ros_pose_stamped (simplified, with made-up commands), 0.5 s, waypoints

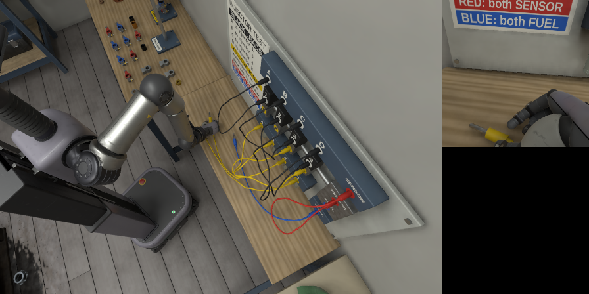R 491 -166 824, 43 54 -72, 76 -65 -3, 10, tips 13 23 104, 13 55 105, 6 36 62, -8 34 55. Base. Camera 174 -617 1819, 24 31 -92, 66 -75 -8
pose: {position: {x: 0.4909, y: -0.1661, z: 0.8237}, orientation: {x: -0.844, y: -0.384, z: -0.333, w: 0.171}}
gripper: {position: 0.0096}
thumb: {thumb_x: 0.0130, thumb_y: 0.0233, thumb_z: 0.1042}
index: {index_x: 0.0127, index_y: 0.0549, index_z: 0.1050}
middle: {middle_x: 0.0056, middle_y: 0.0362, middle_z: 0.0620}
ring: {ring_x: -0.0083, ring_y: 0.0342, ring_z: 0.0552}
base: {forward: 0.0000, left: 0.0000, turn_left: 0.000}

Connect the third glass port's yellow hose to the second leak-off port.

pose: {position: {x: 0.4962, y: -0.1591, z: 0.8051}, orientation: {x: -0.844, y: -0.383, z: -0.334, w: 0.171}}
gripper: {position: 0.0043}
thumb: {thumb_x: 0.0133, thumb_y: 0.0309, thumb_z: 0.1017}
index: {index_x: 0.0137, index_y: 0.0486, index_z: 0.1035}
middle: {middle_x: 0.0055, middle_y: 0.0361, middle_z: 0.0620}
ring: {ring_x: -0.0083, ring_y: 0.0343, ring_z: 0.0552}
base: {forward: 0.0002, left: -0.0001, turn_left: 0.000}
